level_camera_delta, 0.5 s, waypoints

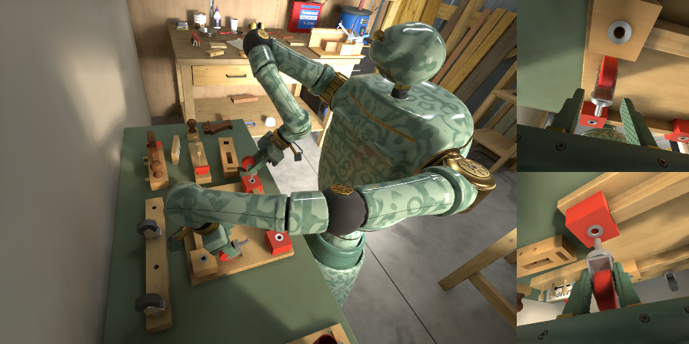R 38 545 616, -58 81 -7, 11 0 -99, 29. L -14 571 340, 40 90 15, -34 0 94, 49. Base. Camera 671, 7 68 73, 99 -11 0

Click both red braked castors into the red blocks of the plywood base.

R500500499500500500473 L510535505500500500500 B500499500
